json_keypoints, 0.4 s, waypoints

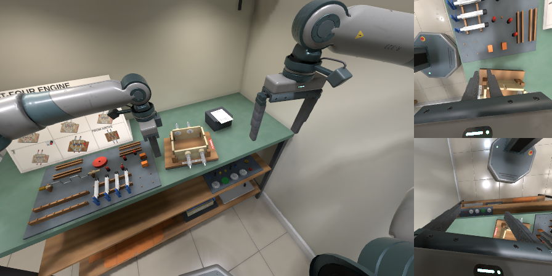R 431 -296 272, 0 0 -100, 0 100 0, 128. L 583 79 117, 0 0 -100, 98 19 0, 23. Base. Head -13 43. Camera 136 -20 576, 71 -17 -69, -23 -97 0
{"right": {"points": [430.9, -296.5, 392.2, 430.6, -370.2, 272.0, 430.6, -222.2, 272.4]}, "left": {"points": [583.1, 79.1, 236.7, 604.0, 82.7, 116.6, 562.0, 74.5, 116.7]}, "base": [0.0, 0.0, 0.000], "head": [-0.230, 0.751]}

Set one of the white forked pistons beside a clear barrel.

{"right": {"points": [431.0, -296.0, 392.7, 430.9, -369.9, 272.6, 430.9, -221.9, 272.7]}, "left": {"points": [561.6, 140.9, 226.0, 580.3, 129.9, 106.1, 543.2, 151.2, 106.0]}, "base": [-0.4, 0.3, 0.000]}
